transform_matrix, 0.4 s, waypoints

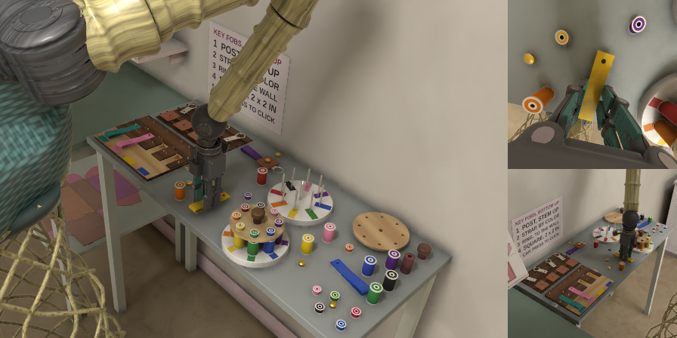R 477 -185 38, -1 0 -100, -18 -98 1, 26. Base. Camera -363 -900 905, 68 46 -57, 60 -79 7
matrix: 0.983 -0.183 -0.007 0.477 -0.183 -0.983 -0.005 -0.185 -0.006 0.006 -1.000 0.038; gripper: 0.026
base: 0.000 0.000 0.000

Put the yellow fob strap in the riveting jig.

matrix: 0.983 -0.182 -0.006 0.493 -0.183 -0.983 -0.005 -0.116 -0.005 0.006 -1.000 0.085; gripper: 0.025
base: 0.000 0.000 0.001
